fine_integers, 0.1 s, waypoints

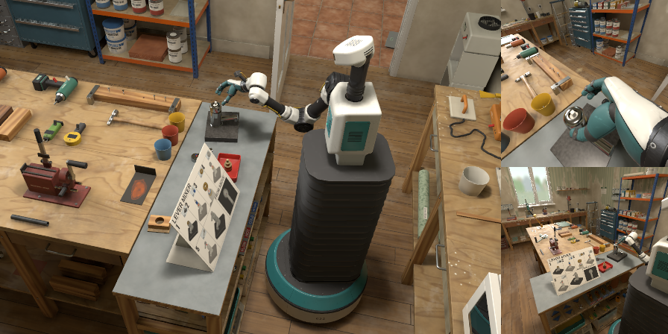R 523 -368 188, 65 21 -73, 30 -95 0, 71, tips 15 4 124, 24 90 126, 7 90 125, -10 40 66, -21 39 60. Base. Camera 439 1469 1607, -3 -70 -72, -100 1 2
52251,-36850,18819,-27832,-4293,-11071,7110,1516,352,12432,2353,8952,12558,653,8973,12523,-998,4004,6587,-2102,3944,5987,0,0,0

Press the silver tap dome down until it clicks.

52262,-36871,18885,-27800,-4236,-11107,7068,1534,423,12431,2350,8971,12556,649,8992,12524,-1004,4000,6593,-2073,3949,5997,-20,23,1
